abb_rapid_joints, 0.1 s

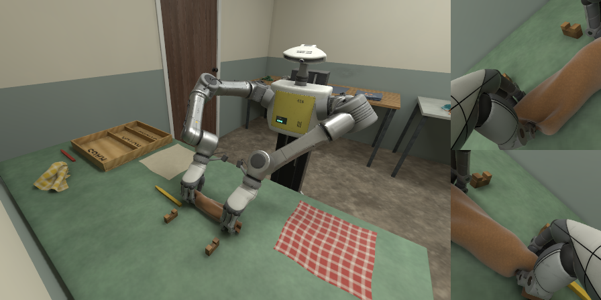R joints 98 39 -110 64 -92 38 -130, 797 -118 836, 0 0 -100, 100 7 0, 4, tips 18 45 131, 24 65 134, 6 65 134, -11 63 132. L joints 101 35 -119 83 65 -36 85, 803 67 837, 0 0 -100, -99 13 0, 22, tips 18 -42 131, 24 -95 138, 7 -67 135, -11 -83 131. Torso joints 605. Base. Camera 1235 317 1410, -72 -49 -50, -58 82 3
T_ROB_R: MoveAbsJ [97.7,39.5,-110.5,64.1,-91.6,38.0,-130.3], vmax, fine, tool0;
T_ROB_R: g_MoveTo 3.7;
T_ROB_R: Set_thumb [17.8,44.8,131.4];
T_ROB_R: Set_index [23.5,64.7,134.3];
T_ROB_R: Set_middle [5.9,64.6,133.7];
T_ROB_R: Set_ring [-11.2,63.0,131.8];
T_ROB_L: MoveAbsJ [100.9,34.9,-118.6,83.5,65.1,-35.6,84.8], vmax, fine, tool0;
T_ROB_L: g_MoveTo 22.2;
T_ROB_L: Set_thumb [17.5,-42.3,130.7];
T_ROB_L: Set_index [23.9,-94.6,138.3];
T_ROB_L: Set_middle [7.1,-66.9,135.3];
T_ROB_L: Set_ring [-11.0,-83.3,131.5];
Set_torso [604.9];
Set_base [0.0,0.0,0.0];

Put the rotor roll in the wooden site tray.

T_ROB_R: MoveAbsJ [97.8,39.6,-110.4,64.3,-91.6,37.8,-130.5], vmax, fine, tool0;
T_ROB_R: g_MoveTo 0.0;
T_ROB_R: Set_thumb [19.8,64.8,122.5];
T_ROB_R: Set_index [22.5,49.8,129.2];
T_ROB_R: Set_middle [5.9,57.7,131.8];
T_ROB_R: Set_ring [-11.2,61.5,131.7];
T_ROB_L: MoveAbsJ [101.0,34.8,-118.5,83.5,65.4,-35.7,84.7], vmax, fine, tool0;
T_ROB_L: g_MoveTo 5.6;
T_ROB_L: Set_thumb [17.7,-59.0,123.5];
T_ROB_L: Set_index [24.0,-88.3,138.3];
T_ROB_L: Set_middle [5.9,-56.7,131.1];
T_ROB_L: Set_ring [-11.0,-81.1,131.5];
